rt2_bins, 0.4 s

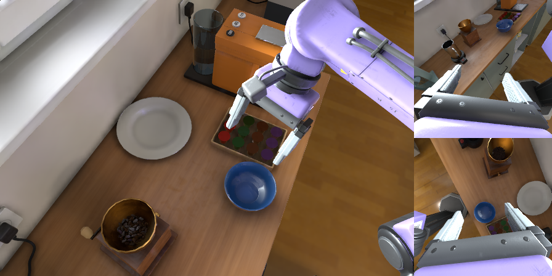R 309 -492 1237, 29 14 -95, 48 -88 2, 94. L 410 58 1169, 10 -83 -55, -91 14 -39, 94. Camera 510 -269 1689, -22 -47 -85, -94 34 6

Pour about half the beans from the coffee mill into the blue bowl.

0 139 127 124 136 118 130 0 128 128 128 128 128 128 0
